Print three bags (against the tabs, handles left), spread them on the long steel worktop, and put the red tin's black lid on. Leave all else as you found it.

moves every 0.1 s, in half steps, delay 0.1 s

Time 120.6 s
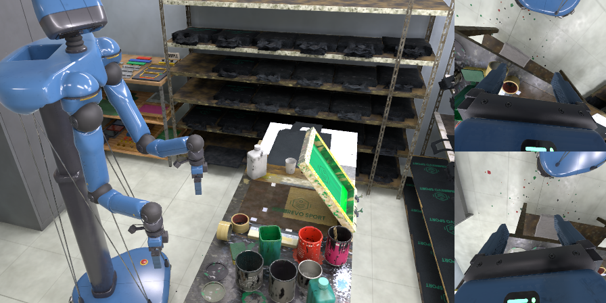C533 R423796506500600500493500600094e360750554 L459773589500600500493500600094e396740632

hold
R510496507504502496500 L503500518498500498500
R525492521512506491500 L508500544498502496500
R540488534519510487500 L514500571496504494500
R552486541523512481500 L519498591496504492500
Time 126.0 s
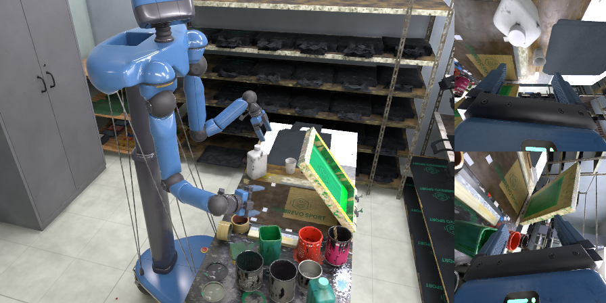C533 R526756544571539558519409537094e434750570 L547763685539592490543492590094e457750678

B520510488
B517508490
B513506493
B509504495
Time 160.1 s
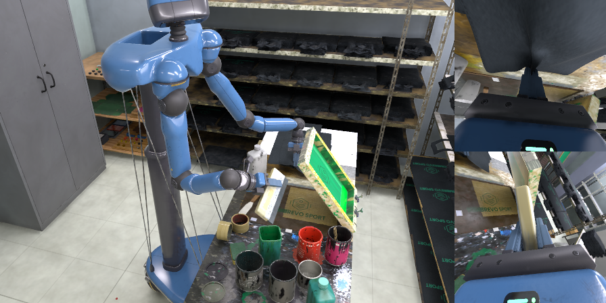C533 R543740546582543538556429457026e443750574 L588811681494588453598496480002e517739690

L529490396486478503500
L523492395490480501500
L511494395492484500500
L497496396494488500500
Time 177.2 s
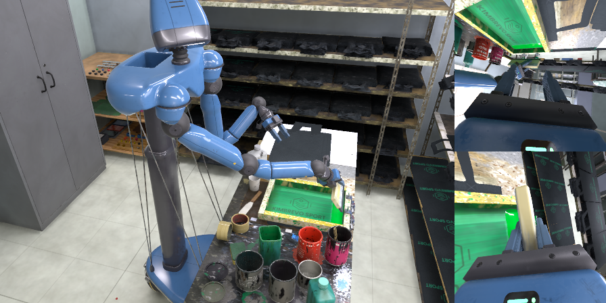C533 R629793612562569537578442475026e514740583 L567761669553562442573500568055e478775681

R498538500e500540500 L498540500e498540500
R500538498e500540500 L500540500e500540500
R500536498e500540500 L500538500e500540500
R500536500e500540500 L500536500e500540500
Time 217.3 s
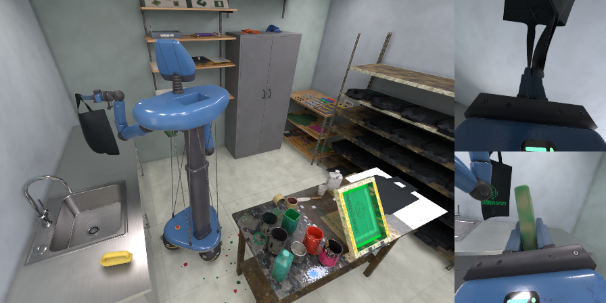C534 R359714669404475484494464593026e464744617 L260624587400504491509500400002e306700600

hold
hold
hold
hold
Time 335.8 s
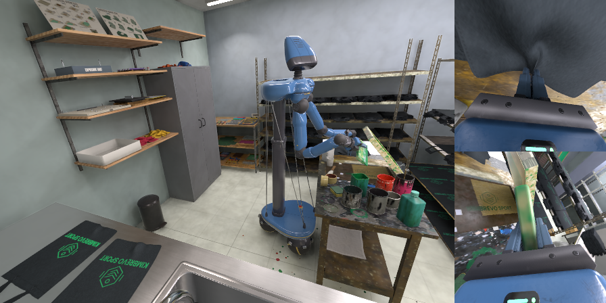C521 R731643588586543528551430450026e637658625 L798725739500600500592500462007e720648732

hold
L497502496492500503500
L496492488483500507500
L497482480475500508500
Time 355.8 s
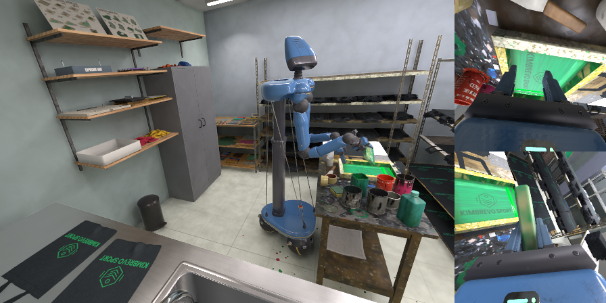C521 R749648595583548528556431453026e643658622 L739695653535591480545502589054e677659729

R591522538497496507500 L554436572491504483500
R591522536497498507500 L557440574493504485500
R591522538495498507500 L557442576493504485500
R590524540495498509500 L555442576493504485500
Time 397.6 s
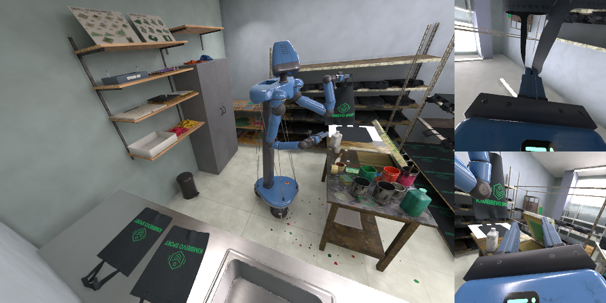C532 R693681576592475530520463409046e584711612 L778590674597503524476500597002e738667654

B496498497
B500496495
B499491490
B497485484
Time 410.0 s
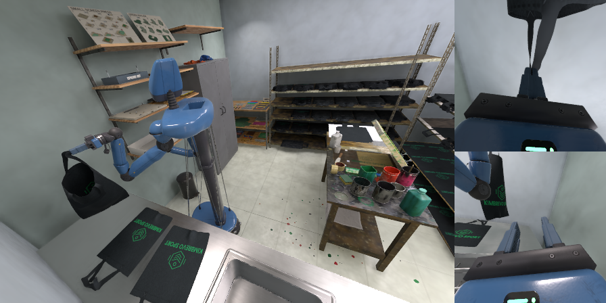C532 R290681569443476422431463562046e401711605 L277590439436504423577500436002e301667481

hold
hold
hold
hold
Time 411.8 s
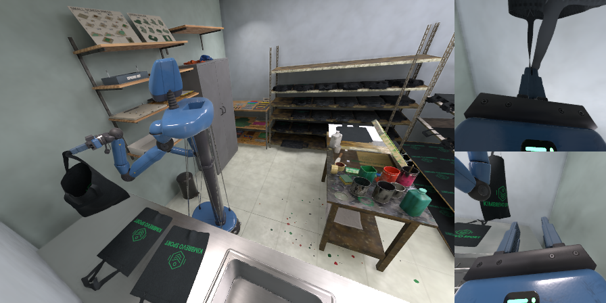C532 R290681569443476422431463562046e401711605 L274592443430504428572500430002e301668482

L474512532500520500500
L474512532500520500500
L474512532500520500500
L476512534500520500500
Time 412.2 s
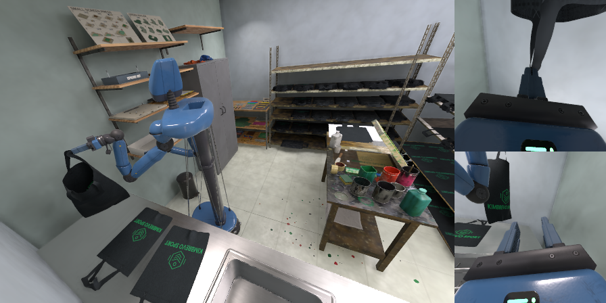C532 R290681569443476422431463562046e401711605 L268595450420504440560500420002e303671483

L478512533500520500500
L480514531500520500500
L482514530500520500500
L484514530500520500500
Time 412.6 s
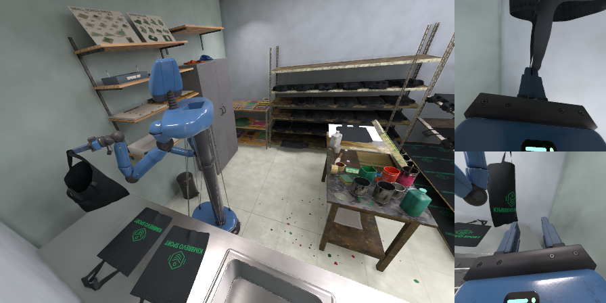C532 R290681569443476422431463562046e401711605 L263598457412504452548500412002e305675483

L486516530500522500500
L488516531500522500500
L490516531498520500500
L490518529500520500500
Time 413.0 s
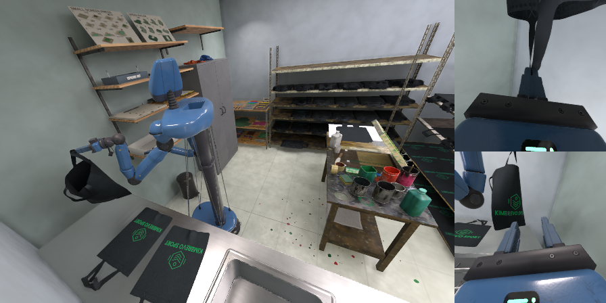C532 R290681569443476422431463562046e401711605 L260601464406504467533500406002e308678482

L492518530500520500500
L492516530500520500500
L492518530500520500500
L494518528500520500500
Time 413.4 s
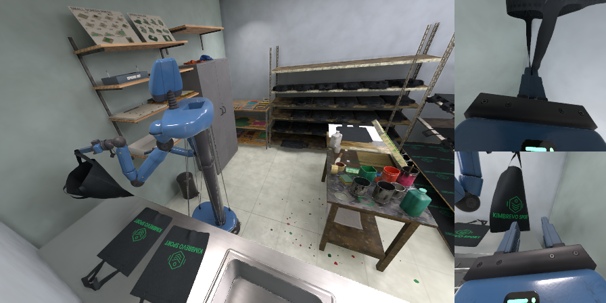C532 R290681569443476422431463562046e401711605 L257605471402504481519500402002e312683481

L494518528500520500500
L494516530500520502500
L494516528500518502500
L496514521500514500500
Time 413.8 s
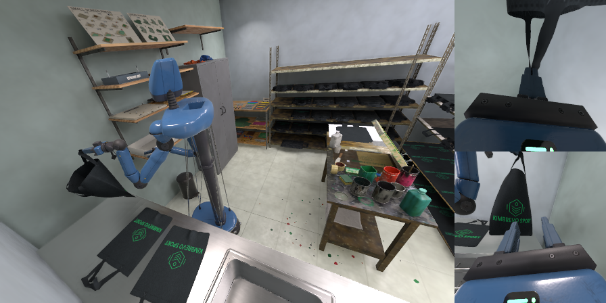C532 R290681569443476422431463562046e401711605 L256609477400503496504500400002e317687480

L497510517500512500500
hold
hold
L500500500
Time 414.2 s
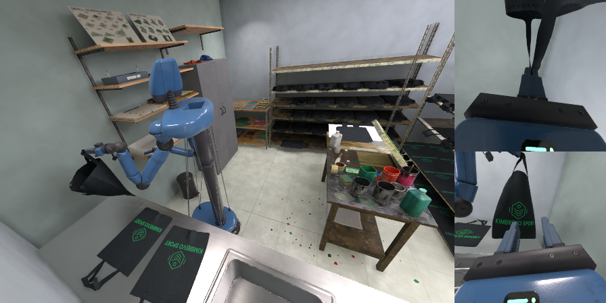C532 R290681569443476422431463562046e401711605 L255612481400503505495500400002e320689480

hold
hold
hold
hold
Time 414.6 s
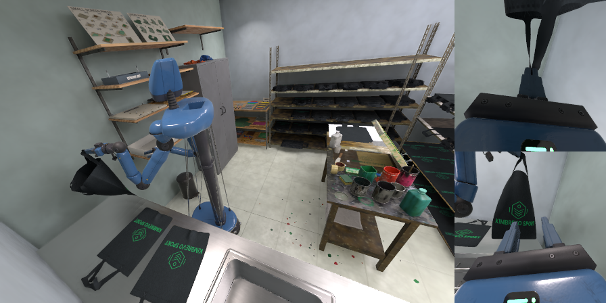C532 R290681569443476422431463562046e401711605 L255612481400503505495500400002e320689480

hold
hold
hold
hold
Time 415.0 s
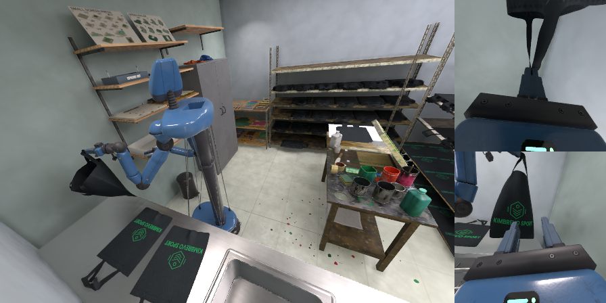C532 R290681569443476422431463562046e401711605 L255612481400503505495500400002e320689480

hold
hold
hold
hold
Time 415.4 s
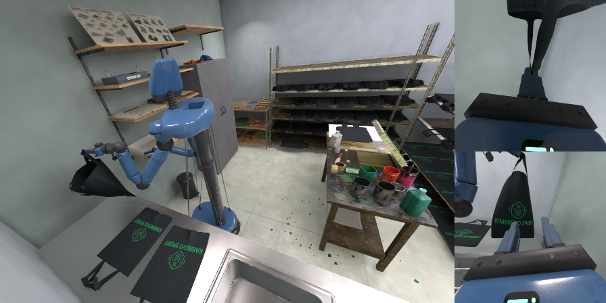C532 R290681569443476422431463562046e401711605 L255612481400503505495500400002e320689480

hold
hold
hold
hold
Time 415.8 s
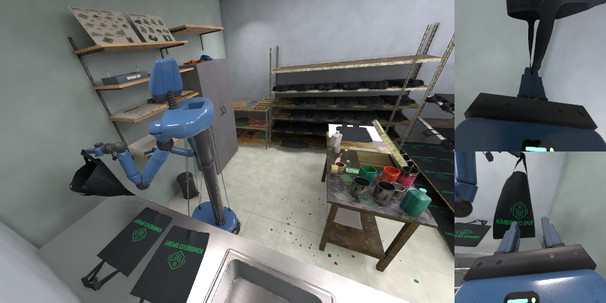C532 R290681569443476422431463562046e401711605 L255612481400503505495500400002e320689480

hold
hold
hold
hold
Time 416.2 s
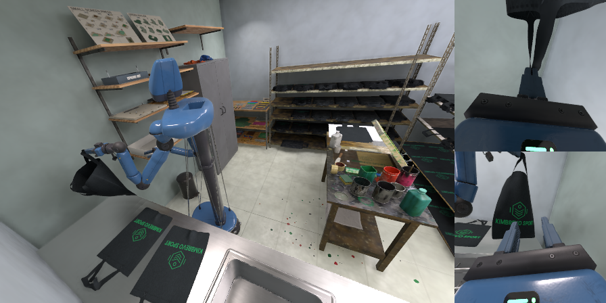C532 R290681569443476422431463562046e401711605 L255612481400503505495500400002e320689480

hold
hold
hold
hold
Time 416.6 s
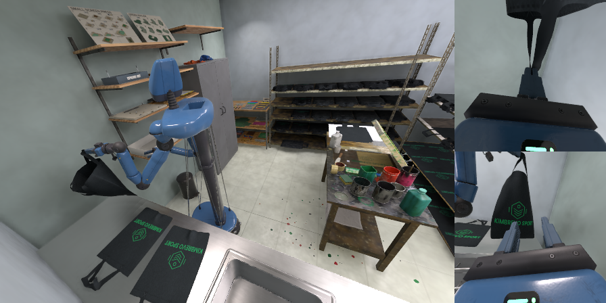C532 R290681569443476422431463562046e401711605 L255612481400503505495500400002e320689480

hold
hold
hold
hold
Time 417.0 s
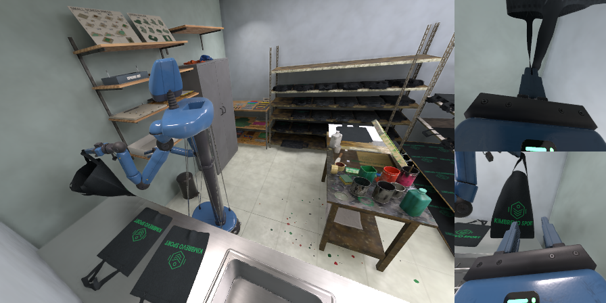C532 R290681569443476422431463562046e401711605 L255612481400503505495500400002e320689480

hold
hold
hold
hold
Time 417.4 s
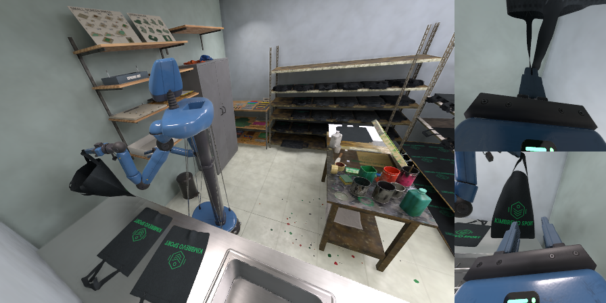C532 R290681569443476422431463562046e401711605 L255612481400503505495500400002e320689480

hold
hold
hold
L493520506
L486540511
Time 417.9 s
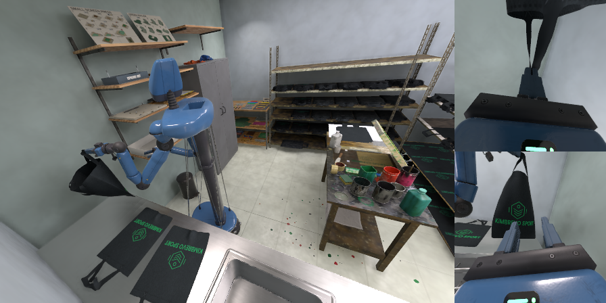C532 R290681569443476422431463562046e401711605 L255612481400503505495500400002e320689480

L488550511
L493554508
L494558501
L492560491
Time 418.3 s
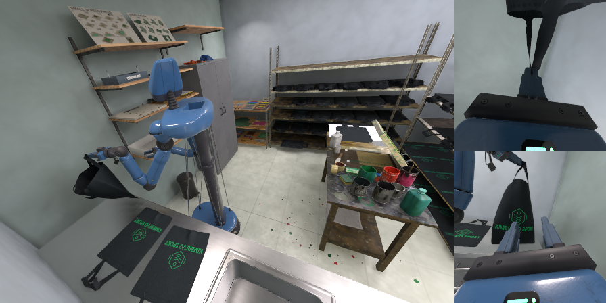C532 R290681569443476422431463562046e401711605 L253622483400503505495500400002e329698486

L484558473500500498500
L474554456500498498500
L468552445500498498500
L467550442499498496500
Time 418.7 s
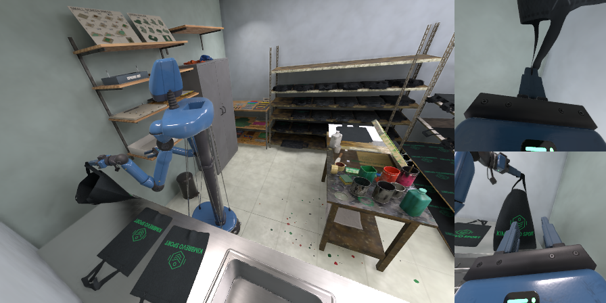C532 R290681569443476422431463562046e401711605 L249635478400504504496500400002e341704487

L467548440499496496500
L467548442
L468552443501496496500
L468554443501494494500
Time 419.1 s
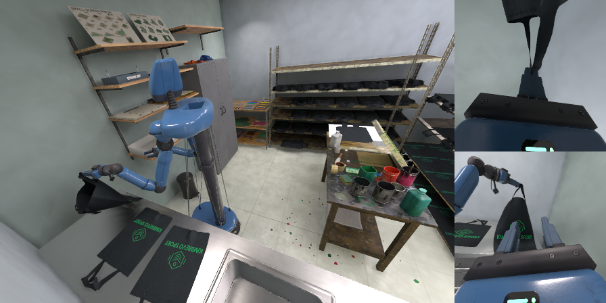C532 R290681569443476422431463562046e401711605 L241646464400506502498500400002e344705484

L466554446501494494500
L466558446501492494500
L468558447500492492500
L470560447500492492500
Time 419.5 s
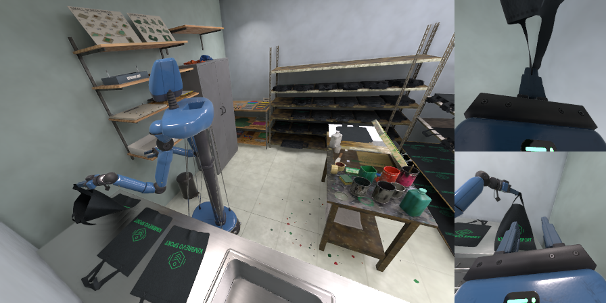C532 R290681569443476422431463562046e401711605 L233659452401511498503501400002e345705482

L471560449500490492500
L469562449500490492500
L469562451500488490500
L472564453502486489500
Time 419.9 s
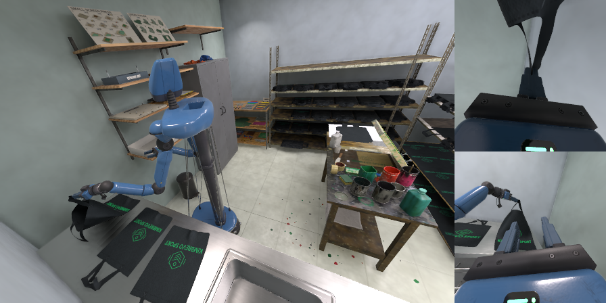C532 R290681569443476422431463562046e401711605 L226673440402517491509500400002e343704480

L472566453502484489500
L472568453502484489500
L474568456502482489500
L475568458504480489500
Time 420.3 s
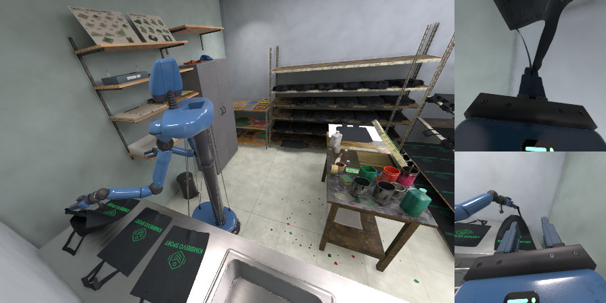C532 R290681569443476422431463562046e401711605 L220688430405525481520501402002e340702478

L475570458503480487500
L475568458503482487500
L477568460504482489500
L480566461504482489500
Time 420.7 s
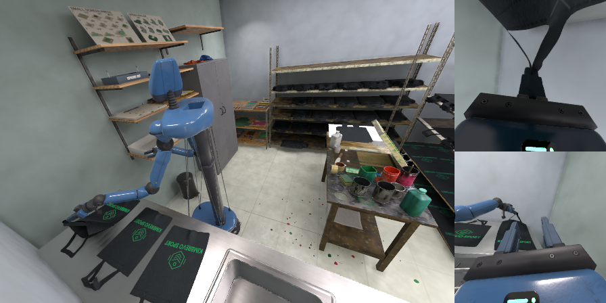C532 R290681569443476422431463562046e401711605 L214703420412534468534501406002e335699476

L480564463504484489500
L480562463506484489500
L482562465506486491500
L483560467504486491500
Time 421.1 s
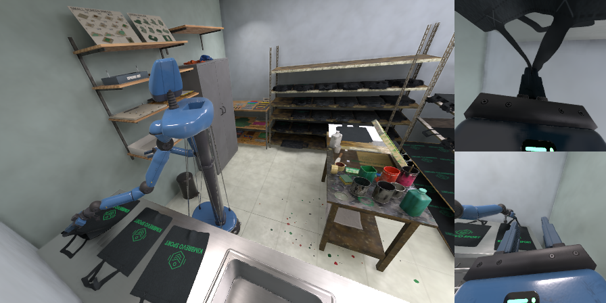C532 R290681569443476422431463562046e401711605 L209718412420543459546500411002e327693473

L485554468504486491500
L488544474504488491500
L495526485
L499508496
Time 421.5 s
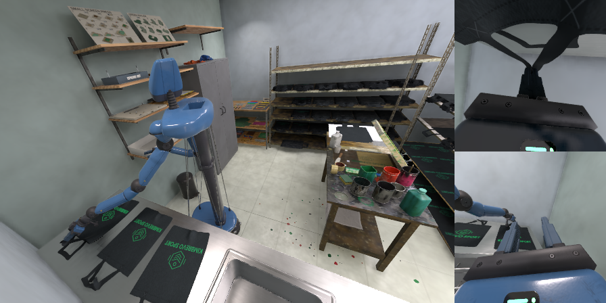C532 R290681569443476422431463562046e401711605 L205730405427549453554500416002e317683468

hold
hold
hold
hold
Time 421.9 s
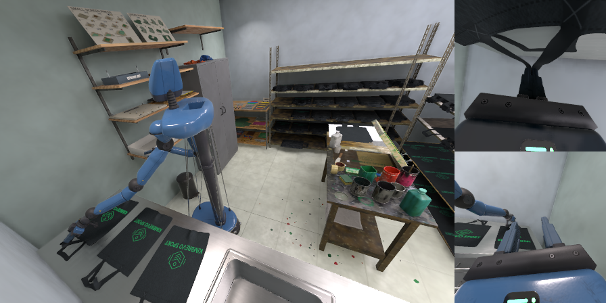C532 R290681569443476422431463562046e401711605 L205731404427550452555500416002e316681468

L500500500500500500540
L500500500500500500540
L500500502500500500540
L500498502500500500540
L500498500500500500540
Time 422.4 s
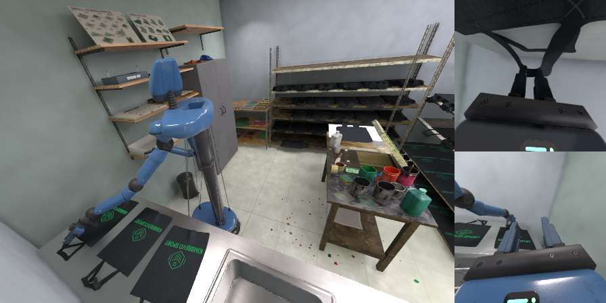C532 R290681569443476422431463562046e401711605 L205731404427550452555500416027e316681468

L500500500500500500533
hold
hold
R500500500502500500500 L502494502
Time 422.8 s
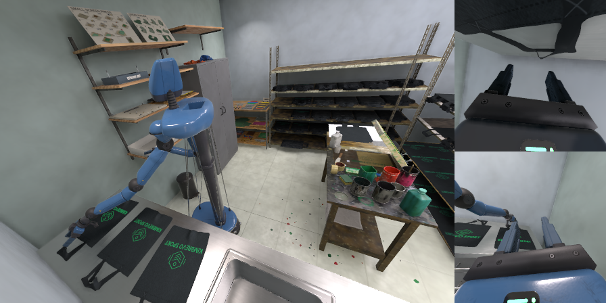C532 R290681569443476422431463562046e401711605 L205731404427550452555500416067e316681468

R502506500509498504500 L511472506
R502510502518494508500 L521450514
R502514502526494509500 L535442531502504498500
R502516502531494510500 L547444547501510496500
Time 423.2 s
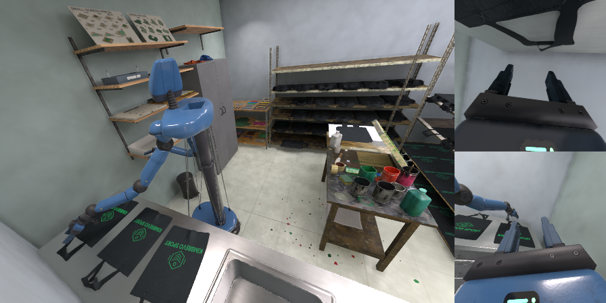C532 R290683569446482418431455556046e399712605 L208724407427550453555500416067e321687470

R504518501533492511500 L558462563500516492500
R502520502535490511500 L565486576499522488500
R502520502535490511500 L569500584501526487500
R502520502535492513500 L569502586501526487500
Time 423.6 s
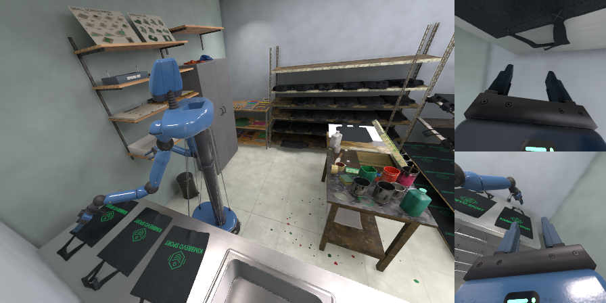C532 R291687569452499412432437538046e394713605 L222717422425556463542497409067e334699477

R502520502535492513500 L569502584501524487500
R503520503535490511500 L569502584501526485500
R501518506533490511500 L569502586501526485500
R501520504533492513500 L571502585501526487500
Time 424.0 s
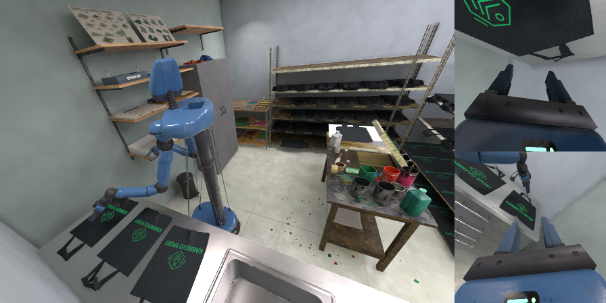C532 R291692570457519412437423514046e388713606 L238717440426563478523494403067e347707485

R501520504535492513500 L571502585501526487500
R503520503535492511500 L571502583501526485500
R501518506535490511500 L571502583501526485500
R501520506535490511500 L571502585503526485500
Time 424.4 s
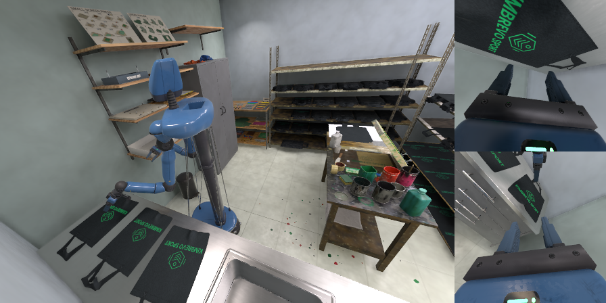C532 R291696571460538417445417489046e384713607 L254717459430571493504493400067e359711491

R501520506535492513500 L571502585503526485500
R501520506535492513500 L571502585501524485500
R500518508535492511500 L573502585501526487500
R500518508535490511500 L573502585503526487500
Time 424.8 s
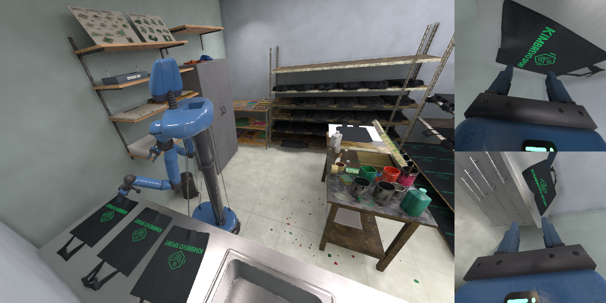C532 R291701572461556427455419462046e380713608 L270717478437578506484495401067e370713497

R499518506535490511500 L573502583503526485500
R499518506533492511500 L571502583501526485500
R500518508533492513500 L560502571501522487500
R502518510535492513500 L546502554502516489500
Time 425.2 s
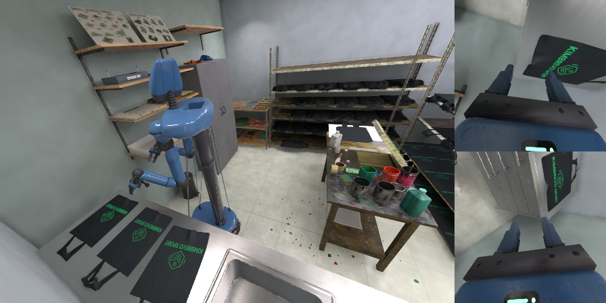C532 R291705574460570441465429439046e377713608 L286717496447583518465498406067e380713500

R500516508535492513500 L527502531
R498516509535490511500 L510502510502504498500
R498516509535490511500
R498516509535492511500
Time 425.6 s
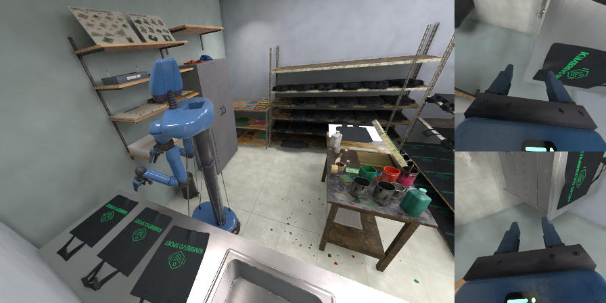C532 R291709576456580459476445420046e377713607 L291718502452585522459500409067e384713501

R500516508535492513500 L498500500
R500514508533492513500
R500514510533492511500
R498514511535492511500
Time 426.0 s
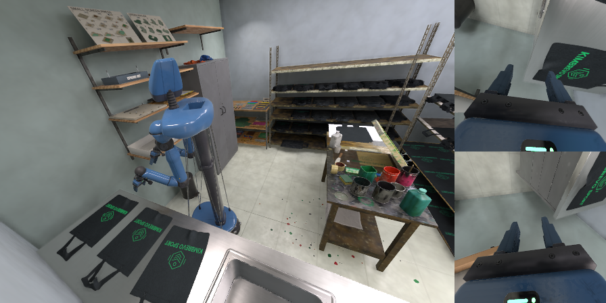C532 R291712578450584478486467407046e380713607 L291718502452585522459500409067e384713501

R498512509535490513500
R498512509533490513500
R498512509529492510500
R499508506522496508500
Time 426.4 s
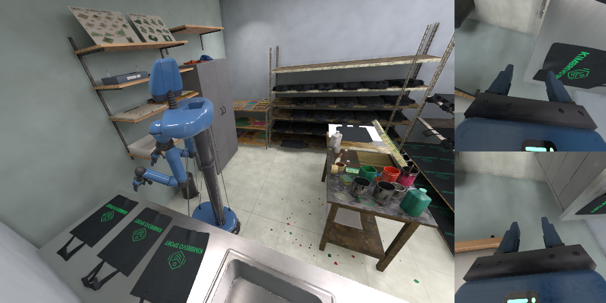C532 R290715580444582496495492400046e383713608 L291718502452585522459500409067e384713501

R501504504513498505500
hold
hold
hold
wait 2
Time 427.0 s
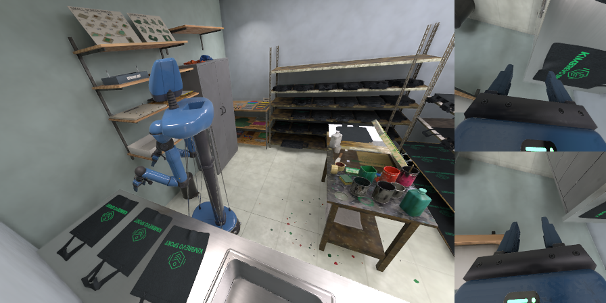C532 R290716581441581502497500400046e384713609 L291718502452585522459500409067e384713501

hold
R498498500
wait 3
R500500500 B499500502
B496501508
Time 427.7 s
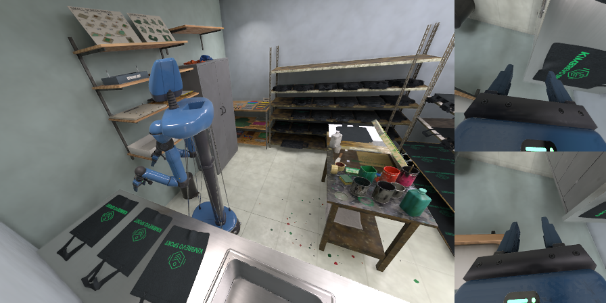C532 R290716581441581502497500400046e384713608 L291718502452585522459500409067e384713501

B492501514
B488501521
B484502527
R504498499 B481503533
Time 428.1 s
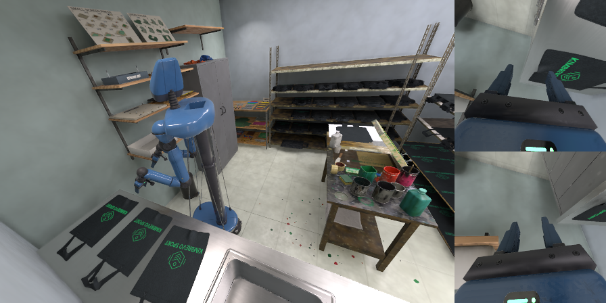C532 R292716575441581499502500400046e385713607 L297718496451585519464500407067e389713500

B478503538
B475502544
B472502549
B469503554
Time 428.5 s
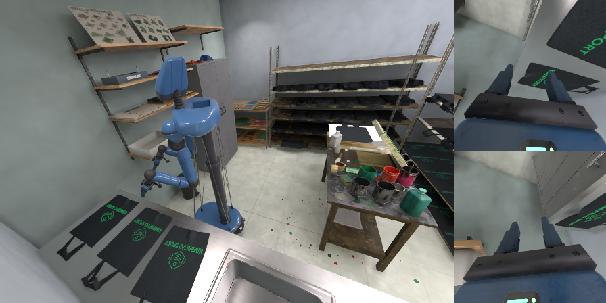C532 R301716559442581491514500401046e388713604 L316718482449585513476500403067e405713497

B466503559
B464503563
B462503567
B460503571
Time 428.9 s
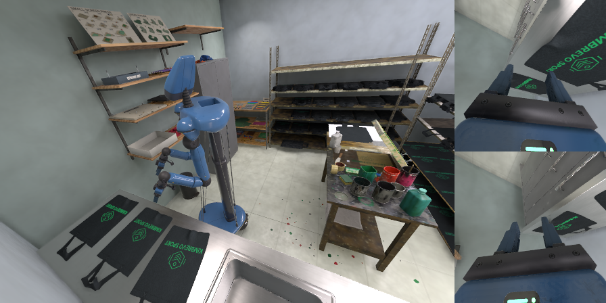C532 R317716540444581481533500405046e394713600 L346718466447585503495500400067e430713498

B458503574
B457503576
B455503579
B454503581
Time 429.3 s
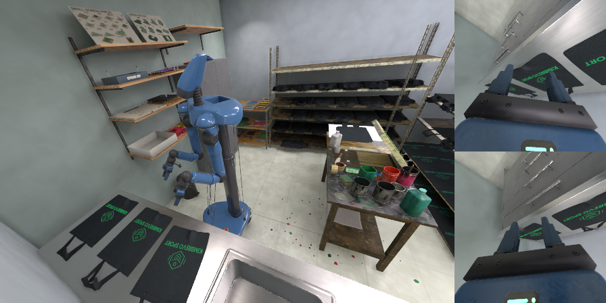C532 R341716519450581468554500416046e402713596 L386718455448585491518500402067e460713505

B453504582
B453504582
B453503583
B454503582
